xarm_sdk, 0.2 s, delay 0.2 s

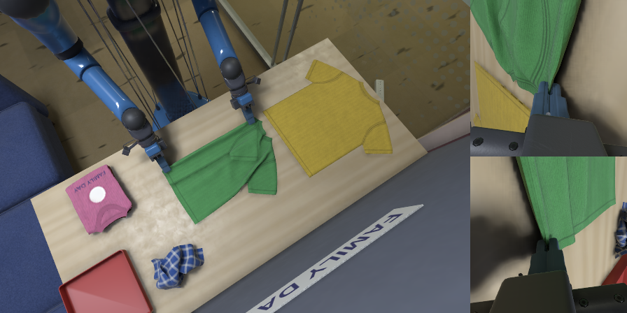R 358 -189 24, 67 -1 -74, 74 0 67, 4. L 358 195 23, 67 0 -74, -74 0 -67, 4. Base. Camera 708 -89 993, -25 15 -96, 52 85 0
right.set_servo_cartesian([358.1, -188.8, 23.6, 137.7, 0.4, 89.9])
right.set_gripper_position(32)
left.set_servo_cartesian([357.8, 194.7, 23.0, -138.1, -0.1, -90.1])
left.set_gripper_position(35)
base.move(0.0, 0.0, 0.0)

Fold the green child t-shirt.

right.set_servo_cartesian([353.9, -188.9, 22.4, 137.7, 0.4, 89.9])
right.set_gripper_position(1)
left.set_servo_cartesian([353.7, 194.8, 22.5, -138.1, -0.1, -90.1])
left.set_gripper_position(0)
base.move(0.1, 0.1, 0.0)
